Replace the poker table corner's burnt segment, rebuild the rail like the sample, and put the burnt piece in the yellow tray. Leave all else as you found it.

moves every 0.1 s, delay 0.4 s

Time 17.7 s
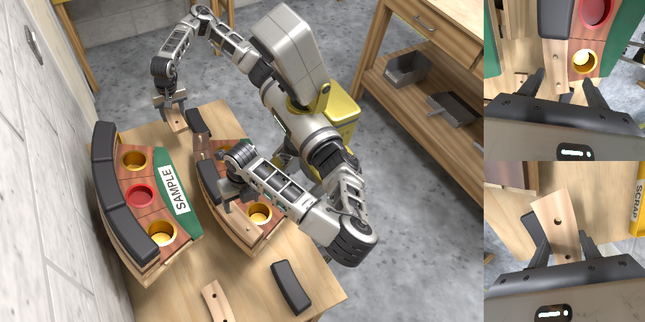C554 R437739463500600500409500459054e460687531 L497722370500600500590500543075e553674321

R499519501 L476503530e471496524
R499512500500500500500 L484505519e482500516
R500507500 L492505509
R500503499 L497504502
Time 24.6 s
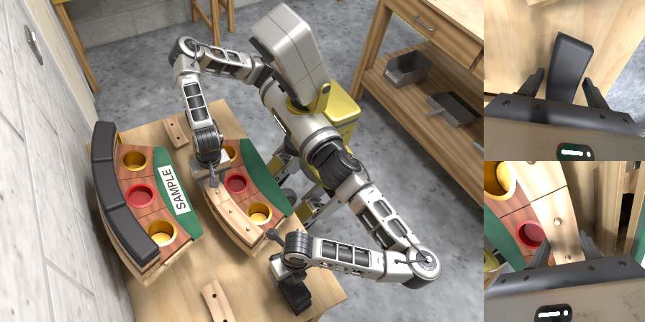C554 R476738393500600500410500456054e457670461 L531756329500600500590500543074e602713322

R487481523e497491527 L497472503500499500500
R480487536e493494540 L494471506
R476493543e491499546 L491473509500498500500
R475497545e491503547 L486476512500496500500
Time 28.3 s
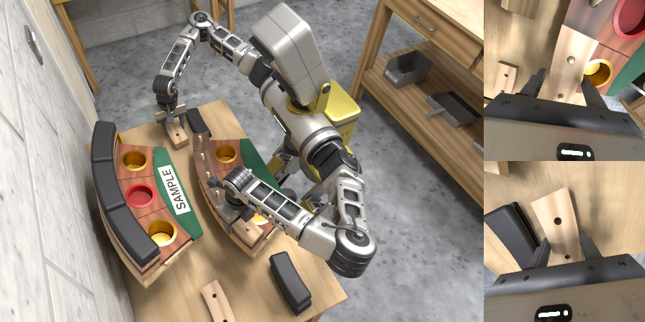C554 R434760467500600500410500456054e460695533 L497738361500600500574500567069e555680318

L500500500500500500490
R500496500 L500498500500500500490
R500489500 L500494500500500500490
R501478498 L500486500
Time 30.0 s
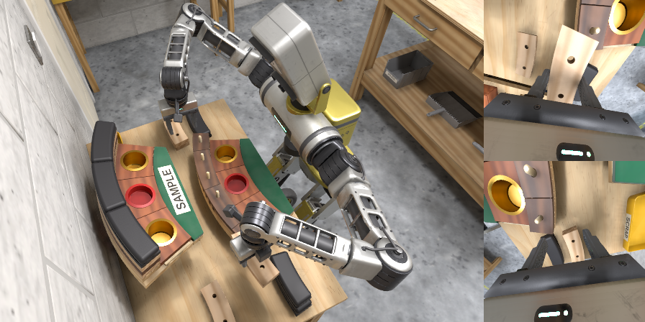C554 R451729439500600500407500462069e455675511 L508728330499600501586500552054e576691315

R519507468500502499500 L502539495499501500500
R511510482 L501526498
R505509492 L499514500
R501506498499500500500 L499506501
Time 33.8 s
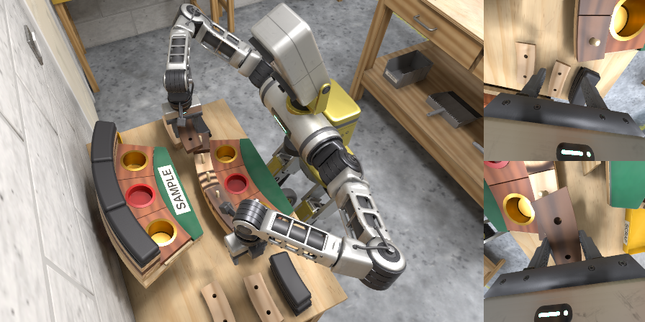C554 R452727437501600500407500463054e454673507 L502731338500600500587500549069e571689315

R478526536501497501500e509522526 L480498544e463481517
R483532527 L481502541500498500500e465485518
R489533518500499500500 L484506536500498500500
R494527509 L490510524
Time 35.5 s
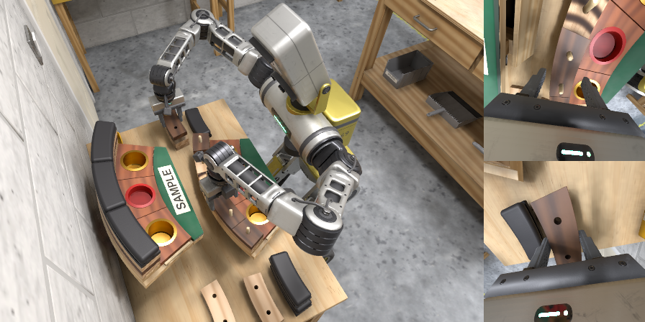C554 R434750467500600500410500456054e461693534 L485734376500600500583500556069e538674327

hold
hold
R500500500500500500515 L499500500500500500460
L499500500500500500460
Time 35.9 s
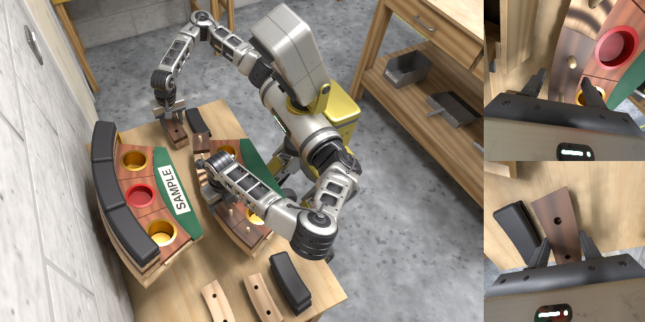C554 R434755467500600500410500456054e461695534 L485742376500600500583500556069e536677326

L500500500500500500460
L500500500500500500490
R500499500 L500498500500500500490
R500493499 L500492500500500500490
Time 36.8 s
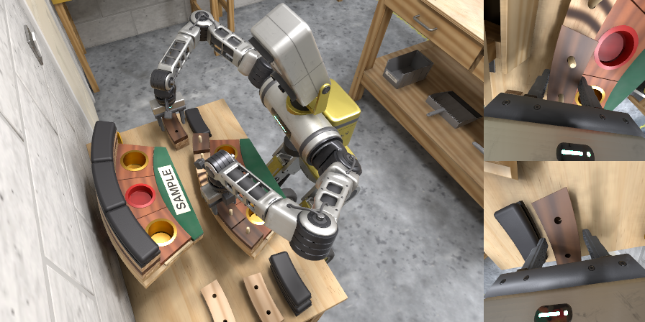C554 R434753467500600500410500456069e461695534 L485741376500600500583500556054e536677326

R521472464 L520490454500503500500e539513481
R522479460501501500500 L522495451500503500500e540518482
R523485458500502500500 L522498451499503499500e540520484
R525489457 L522500450499503499500e538520488
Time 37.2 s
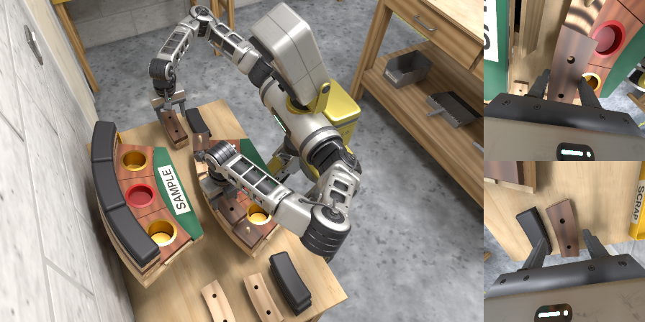C554 R437738461500600499410500457069e460688531 L487728371500600500584500555054e541672326

R525492457500502500500 L522502450500503500500e537521491
R525494456 L522505450500503500500
R525497456499501500500 L521510451499503500500
R525499456499501499500 L520517454499503500500
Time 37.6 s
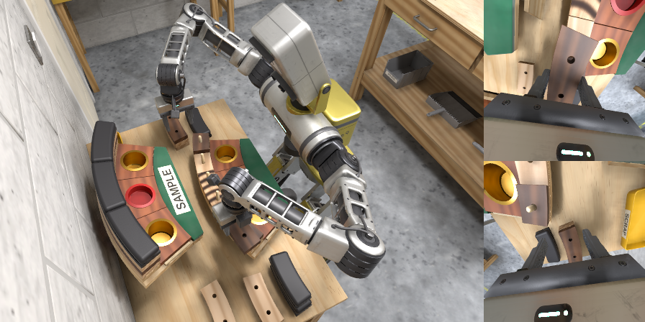C554 R447730444500600500409500459069e456678517 L497726350500600500586500551054e559680318

R525500456499502499500e502488454 L518527459499503500500
R525502457 L515536465
R523504460500501500500 L511541476500501500500
R520507465500501500500 L506541486500501500500
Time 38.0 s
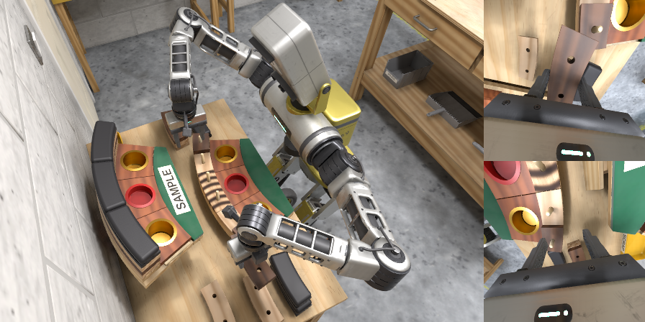C554 R458727425500600500408500461069e453671499 L506729329500600500588500547054e574690315

R514508476 L503532493
R507508488 L501520498
R502506496 L500509501
R500504499 L500504501
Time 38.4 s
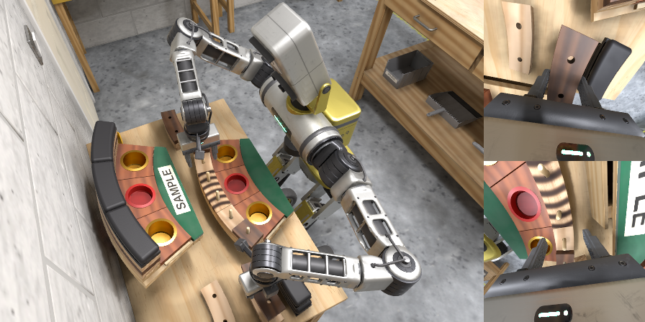C554 R469729407500600501407501463069e455667479 L512745316500600501590500545054e583699315

R500502500
L500500500
hold
hold
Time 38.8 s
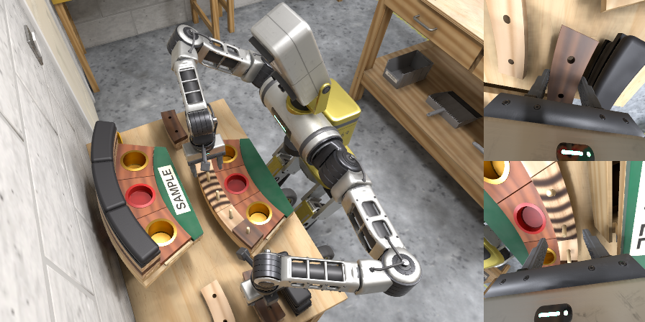C554 R472732402500600500407500463069e456668471 L513753315500600500590500544054e585702315

R500504501 L500501499
R500510501 L500504499
R500517500 L500507499
R500522500 L500509500
R500525500e497507496 L500510500
R500524500 L500510500
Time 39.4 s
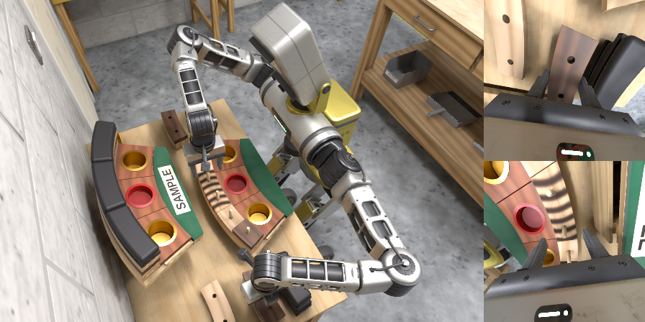C554 R472733402500600500407500463069e455668471 L513754314500600500590500544054e585702315

R500519500 L500507500
R500513500 L500504500
R500506500 L500502500
R500502500500501500460 L500501500500500500515
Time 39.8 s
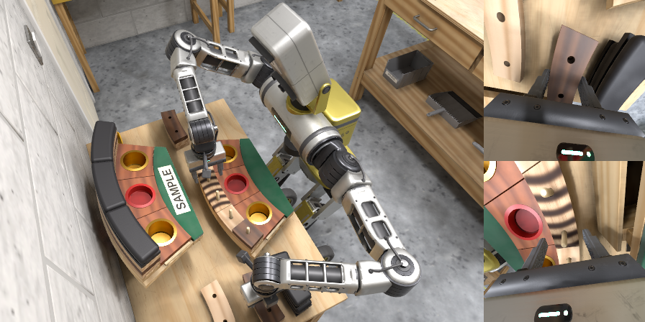C554 R472741402500600500407500463069e454671470 L513758314500600500590500544054e585703315

R500500500500501500460
R500500500500500500460
R500500500500500500490
R500499500500500500490 L500499500
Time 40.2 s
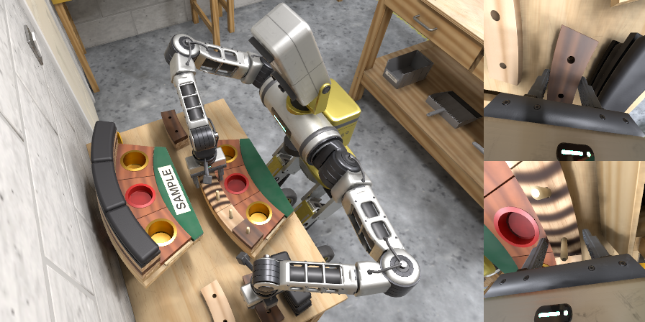C554 R472747402500600500407500463069e453674469 L513760314500600500590500544054e585703315

R500494500500500500490 L500493500
R500487500 L499487500500499500500
R500478500 L497486500500490500500
R500470500 L494489499500479499500
R500466500 L491492498500472500500e490490499
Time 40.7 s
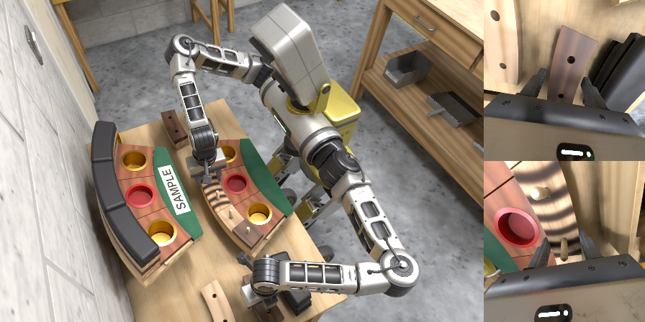C554 R472747402500600500407500464054e453674469 L513760314500600500590500544069e585703315

R499467503 L490495498500468500500
R492474518 L490496497500467500500
R483482535e498494538 L490498498500467500500
R477490544e496500548 L489498499500467500500
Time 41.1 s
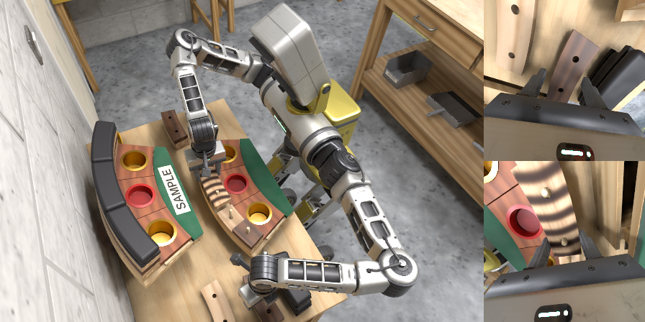C554 R472737402500600500407500464054e454670470 L511754314500600500579500562069e584702314

R475495546e496506550 L490499498500466500500
R472498546e498510550 L490500497500466500500
R469499546e500513547 L489499498500467500500
R467501544e502515544 L489499498500467500500
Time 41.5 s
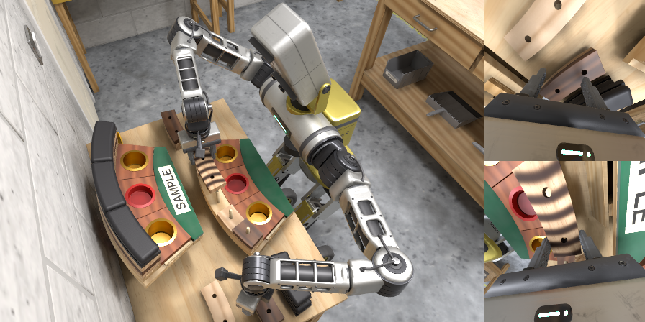C554 R467727412500600500407500464054e455667480 L506753313500600500540500592069e579699314

R465501541e504516539 L490500498500466500500
R462501538e505515533 L490500498500467500500
R459502536 L490500497500467500500
R456503532 L490500498500467500500
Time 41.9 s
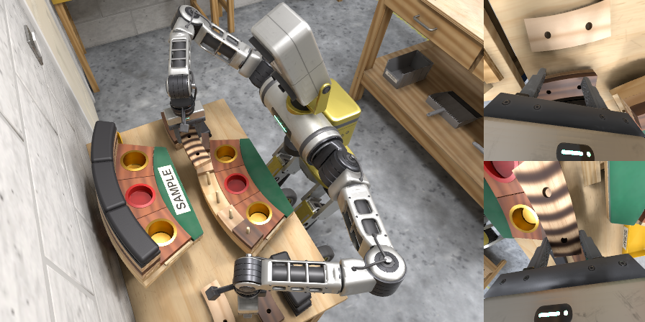C554 R454726432500600500407500464054e454671501 L502752312500600500490499600069e575697313

R453504526500499501500 L490501498500466500500
R450505520 L490501498500466499500
R448507514499500502500 L490501497500467499500
R446509506499500503500e492503486 L489501497500467500500e489494501
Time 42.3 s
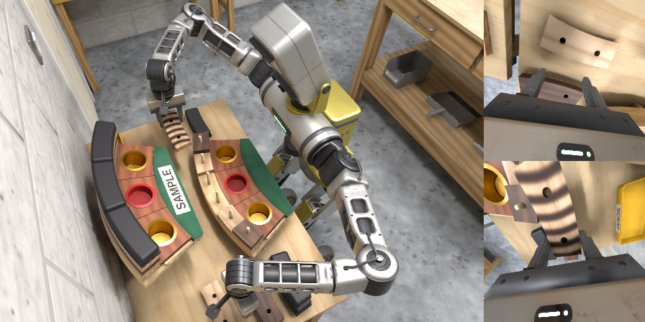C554 R437727448501600500407501464054e456678516 L497752311500600500444499583069e570695313

R446510500499500503500 L490502498500467500500e490492502
R446512493499500504500 L490502498499467500500e490496501
R447515488498500504500 L490502498499467500500e490498501
R450519483 L490504497500467500500e490499501
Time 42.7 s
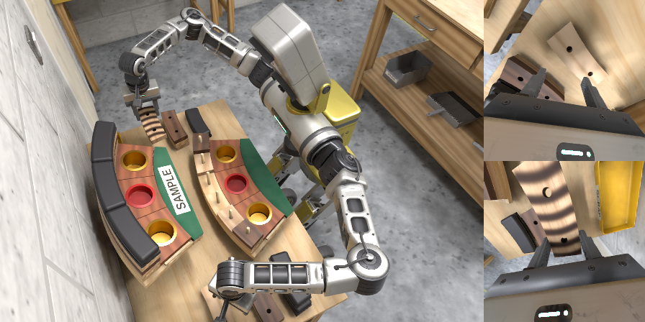C554 R415730456499600499407499463054e454683518 L493753310500600500411500545069e565694313

R454524480498499503500 L490505498500468500500e490497502
R462529480499499503500 L492507498500473500500
R471532483499500503500 L494507498500479500500
R483526488 L496508499500486500500
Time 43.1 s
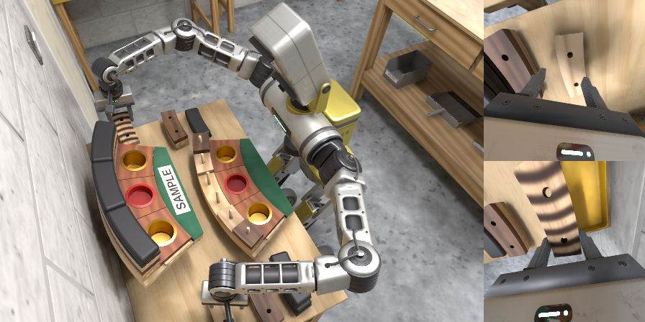C554 R392736454495600497407495463054e449685506 L489754309500600500400500497069e561692314

R493518493 L498506500500493500500
R498510496 L500504500
R500505498 L500503500
L500502500
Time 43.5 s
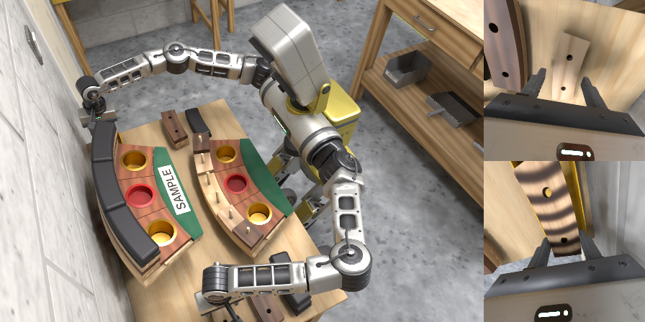C554 R378748447493600496408492463054e444693488 L485757308500600500408500461069e557691314

hold
hold
hold
R500505501 L498503502
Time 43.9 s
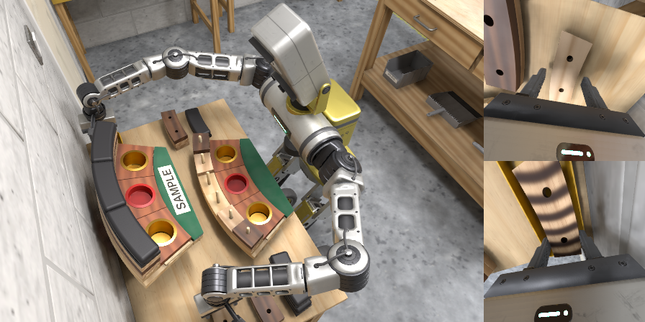C554 R377752446492600496408491463054e443697485 L485759308500600500410500457069e556692314

R501511502 L497506504
R501518502 L498510503
R500521501 L500512501
R500519501 L500511499
R500514500 L500508500
R500506500 L500504500
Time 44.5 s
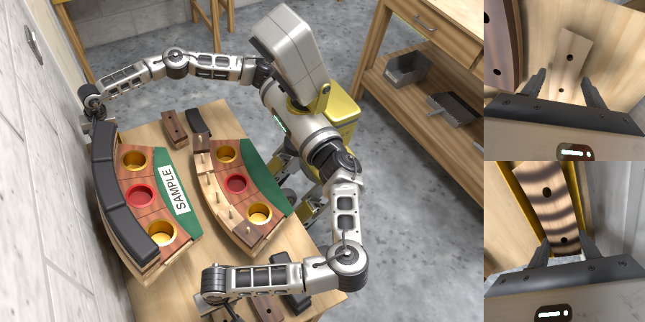C554 R377755446492600496408491463054e443698486 L484760309500600500410500457069e555692314

hold
hold
hold
R500501500501500500510 L500500500500499500460
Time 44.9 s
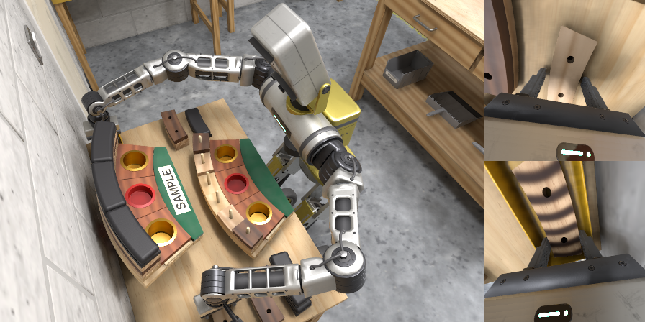C554 R377763447492600496408491463054e442701486 L484764309500600500410500457069e554694314

R500501500501500500508 L500500500500499500460
L500500500500500500460
L500500500500500500490
R500497500 L500498500500500500490
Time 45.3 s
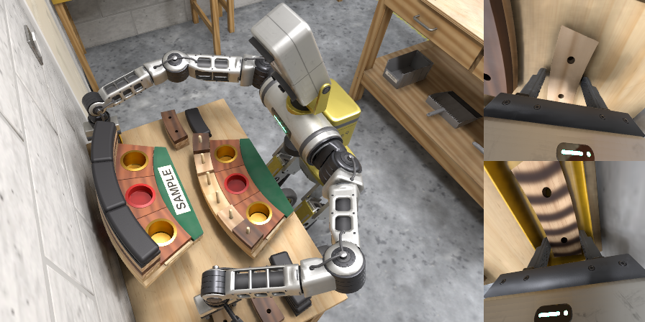C554 R377763447492600496408491463055e442701486 L484765309500600500410500457069e554694314

R500494500 L500493500500500500490
R500488500 L501482501500503500500
R500480500 L502468501500508500500
R503475501 L505458502500519500500
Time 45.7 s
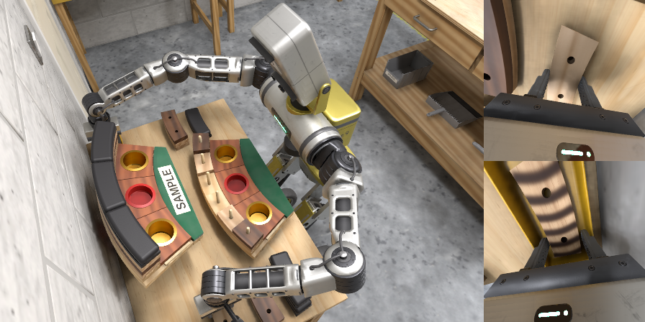C554 R377763447492600496408491463062e442702486 L484765309500600500410500457054e554694314

R508475503 L510455505500534500500
R514479506 L514460508500545500500e515490501
R521484507500499499500 L514467509500549500500e515492501
R525489509 L513474511500550500500e512497500
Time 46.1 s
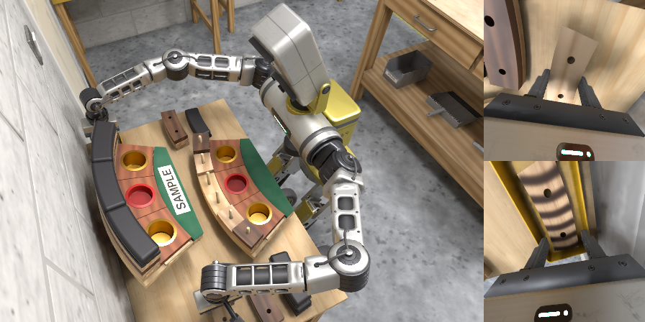C554 R377757447492600496408491463062e443699486 L485755309500600500406500465054e556692314

R527492509501499498500 L512479513500551500500e511499500
R527494509501499498507 L511483516500551500500e509499500
R527495509501499498500 L510485518500551500500e507499500
R527496510501499498500 L509486521500551500500e505497501
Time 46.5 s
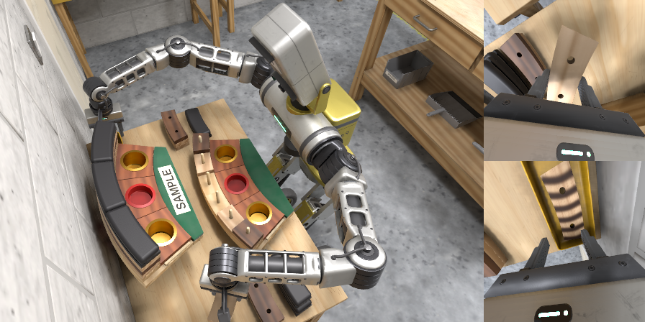C554 R384748449493600496408492462062e444693494 L490739313500600500405500530054e562688315

R528497510 L507488525500550500500
R528498510500499498500e509497522 L504490529500550499500
R527498510501499498500e509496519 L501491535501551499500
R527499509501499498500e509498518 L497492541501550500500
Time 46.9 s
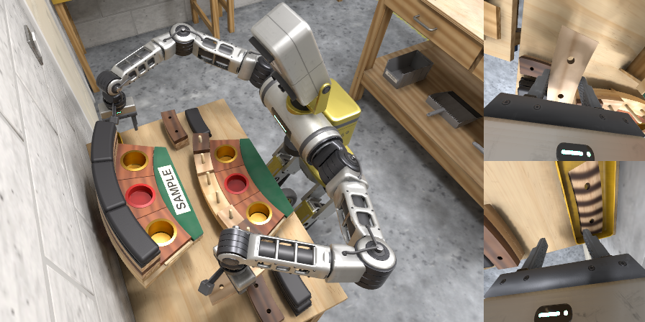C554 R396746453495600498408494461069e447690506 L495731320499600500453500588054e566688315

R528500509501499498500 L494493548500547500500
R528500510501499498500 L490494552500542500500
R527500510500499498500 L486496553501535500500
R527500509500499498500 L483498553501527500500
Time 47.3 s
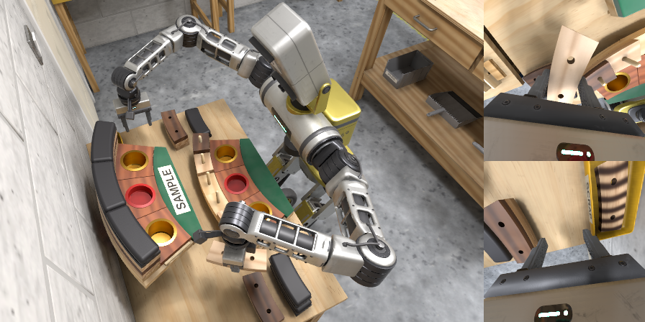C554 R408745458497600499409496459069e451688516 L496727334500600500526500596054e565686315

R527501510 L481498553500521500500e461483517
R526503509501499499500 L479499552500516500500e459482522
R523504508 L478500552501511501500e459486525
R519505506500499500500 L478503549501508501500e460490526
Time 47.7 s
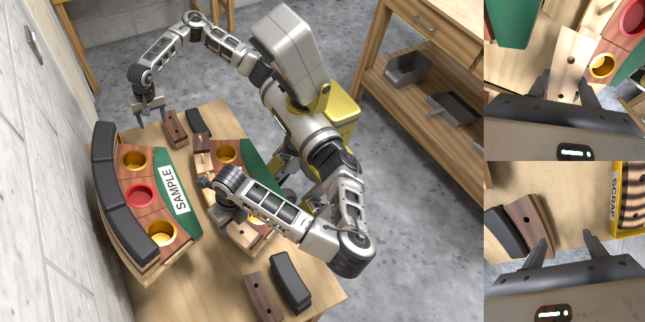C554 R420745462499600499409499458069e455689524 L491725356501600500576500565054e554681318

R515506505 L479505546501505500500e462493528
R509506503 L482507537
R504505502 L488508523
R502504500 L494507510500500501500
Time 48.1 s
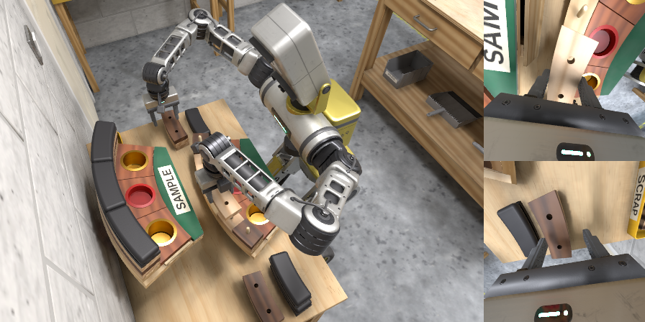C554 R431746466500600500410500457069e459691531 L482725379500600500588500547054e536674327

R501503500 L498505503
R500502500
hold
hold
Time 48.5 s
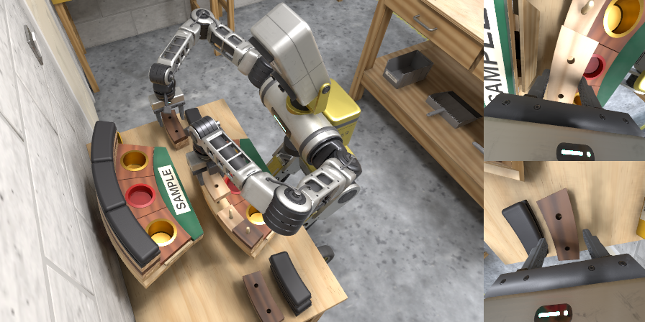C554 R434748467500600500410500456069e461693534 L476728392501600500590499544054e523672337

hold
R499502501 L501504499
R499503501500499500500 L502508498
R500505501 L501513498
R500506500 L500518500
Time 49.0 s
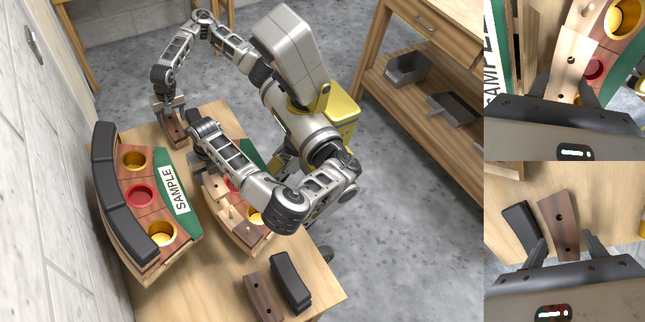C554 R434749467500600500410500456069e461693534 L475729393500600500590500544054e522673337

R500508500 L500523500
R500508500 L500525500
R500508500 L500524500
R500507500 L501521500
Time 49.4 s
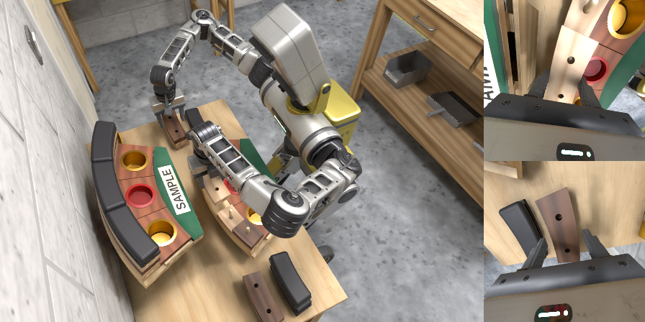C554 R434751467500600500410500456069e461694534 L476733392500600500590500544054e522674337

R500505500 L501515500
R500503500 L500509500
R500502500 L500504500
L500501500e500498501
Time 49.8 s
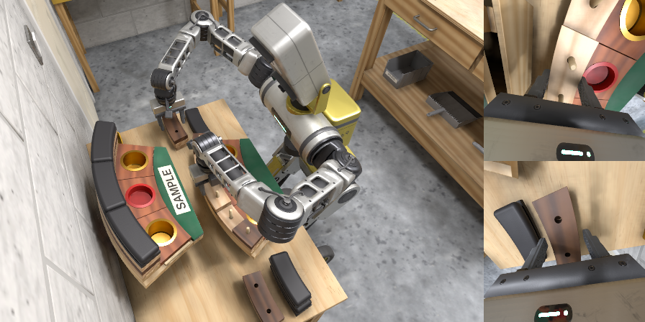C554 R434754467500600500410500456069e461695534 L476744392500600500590500544054e520679336

Le500497502
hold
R500500500500500500460 L500500500500500500515
R500499500500500500460
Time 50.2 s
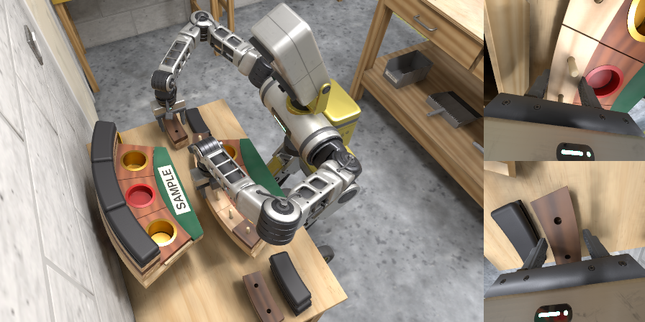C554 R434755467500600500410500456069e461695534 L476748392500600500590500544054e519681335

R500500500500500500460
R500500500500500500490
R500500500500500500490
R500500500500500500490
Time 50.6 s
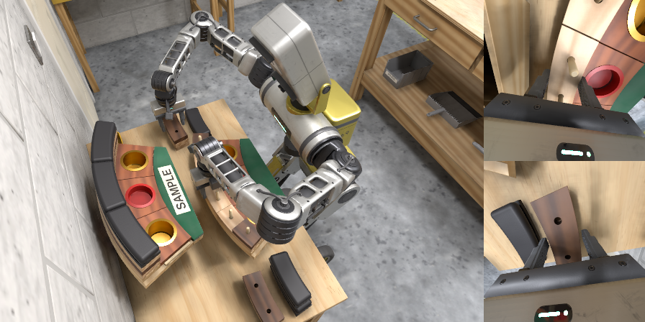C554 R434755467500600500410500456054e461695534 L476748392500600500590500544054e519680336

hold
hold
R500499500 L500499500
R500495500 L500493500
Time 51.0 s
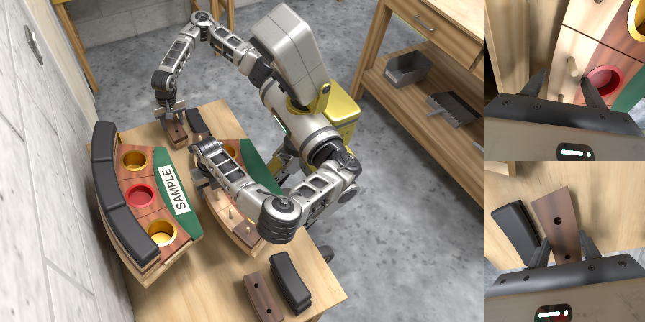C554 R434755467500600500410500456054e461695534 L476748392500600500590500544069e519680335

R500490499 L500485499
R501482498e501491499 L502472496
R502475497 L505462490
R505469493500501500500 L510461479
R508466487 L514466469
R511468480500501500500 L518473461
